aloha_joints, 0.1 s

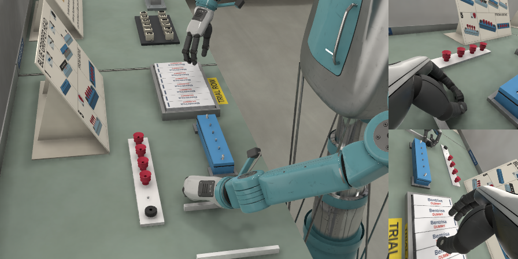R joints 6 74 -33 111 81 -36 -28, 355 -329 131, 0 0 -100, 67 74 0, 46, tips 15 16 124, 21 77 125, 4 77 125. L joints 27 36 -58 67 119 -26 -29, 430 137 17, -19 -68 -71, -96 27 0, 12, tips 15 -26 124, 15 -62 125, 6 -44 71. Torso joints 477. Base. Camera 645 1083 805, -17 -82 -54, -98 18 3
[0.470, 0.627, -1.021, 1.171, 2.079, -0.458, -0.513, 0.12, 0.015, -0.026, 0.124, 0.015, -0.062, 0.125, 0.006, -0.044, 0.071, 0.104, 1.296, -0.580, 1.934, 1.421, -0.626, -0.496, 0.48, 0.015, 0.016, 0.124, 0.021, 0.077, 0.125, 0.004, 0.077, 0.125, 0.477, 0.000, 0.000, 0.000]

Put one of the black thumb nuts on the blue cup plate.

[0.613, 0.722, -1.280, 1.331, 1.836, -0.273, -0.159, 0.00, 0.016, -0.040, 0.121, 0.017, -0.050, 0.122, 0.007, -0.044, 0.068, 0.104, 1.296, -0.580, 1.934, 1.422, -0.626, -0.496, 0.49, 0.015, 0.016, 0.124, 0.021, 0.077, 0.125, 0.004, 0.077, 0.125, 0.477, 0.000, 0.000, 0.000]
